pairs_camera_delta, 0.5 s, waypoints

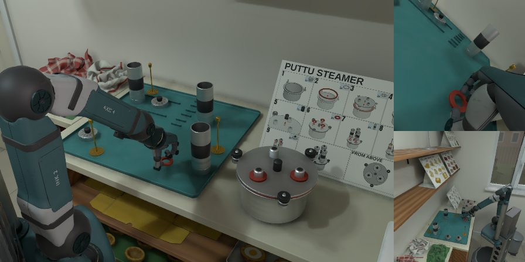R -89 95 1224, 3 82 57, 53 -50 69, 20, tips 16 22 106, 17 71 108, 7 43 71. Base. Camera 781, -2 -83 -56

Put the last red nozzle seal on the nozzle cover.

position x=+8 y=-43 z=-25 rotation rx=+0.0 ry=+0.5 rz=+0.3 grip=-1 thumb thumb_x=+0 thumb_y=+1 thumb_z=+0 index index_x=+0 index_y=-2 index_z=-1 middle middle_x=+0 middle_y=+0 middle_z=+0 | base forward=+0 left=+0 turn_left=+0.0
